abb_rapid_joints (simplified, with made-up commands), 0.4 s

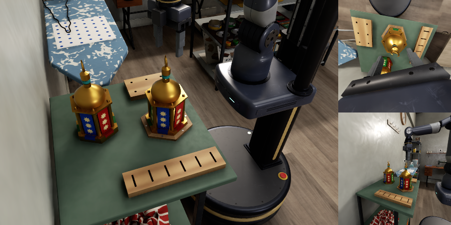R joints -16 14 82 1 84 -10, 436 110 289, -1 1 -100, -43 90 2, 67. Torso joints 480. Base. Camera 671 752 683, -25 -68 -68, -94 34 0
MoveAbsJ [-15.8,14.1,81.7,0.9,84.3,-9.8], v10, fine, tool0;
g_MoveTo 66.9;
Set_torso [480.1];
Set_base [0.0,0.0,0.0];

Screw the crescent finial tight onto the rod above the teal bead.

MoveAbsJ [-16.4,5.3,88.8,0.9,86.1,-9.2], v150, fine, tool0;
g_MoveTo 70.3;
Set_base [0.0,0.2,0.0];
